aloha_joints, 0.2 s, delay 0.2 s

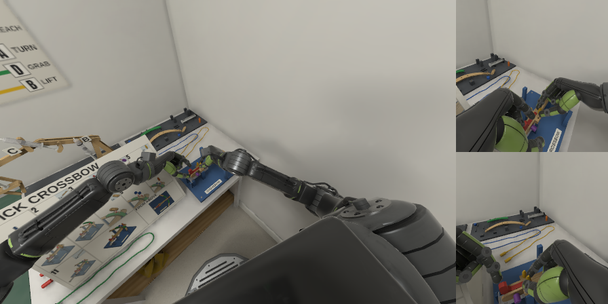R joints 20 33 -38 121 12 -65 84, 484 -88 119, 25 57 -78, 94 -34 5, 0, tips 15 38 125, 16 57 125, 6 45 65, -10 42 58, -22 41 52. L joints 53 37 -67 109 60 -45 60, 449 -27 157, -24 -63 -74, -94 34 1, 19, tips 15 -23 124, 15 -70 126, 6 -44 75, -10 -40 66, -21 -39 60. Torso joints 459. Base. Head -24 49. Camera 94 -32 625, 60 -27 -75, -41 -91 0
[0.919, 0.647, -1.167, 1.904, 1.039, -0.778, 1.046, 0.20, 0.015, -0.023, 0.124, 0.015, -0.070, 0.126, 0.006, -0.044, 0.075, -0.010, -0.040, 0.066, -0.021, -0.039, 0.060, 0.341, 0.582, -0.664, 2.114, 0.217, -1.135, 1.470, 0.00, 0.015, 0.038, 0.125, 0.016, 0.057, 0.125, 0.006, 0.045, 0.065, -0.010, 0.042, 0.058, -0.022, 0.041, 0.052, 0.459, 0.000, 0.000, 0.000, -0.421, 0.850]

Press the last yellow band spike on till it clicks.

[0.918, 0.624, -1.171, 1.883, 1.028, -0.777, 1.047, 0.20, 0.016, -0.023, 0.124, 0.015, -0.071, 0.126, 0.006, -0.044, 0.075, -0.010, -0.040, 0.066, -0.022, -0.039, 0.059, 0.343, 0.577, -0.668, 2.108, 0.229, -1.147, 1.468, 0.00, 0.016, 0.045, 0.122, 0.017, 0.050, 0.123, 0.006, 0.045, 0.065, -0.011, 0.042, 0.058, -0.021, 0.041, 0.052, 0.459, 0.000, 0.000, 0.000, -0.421, 0.850]
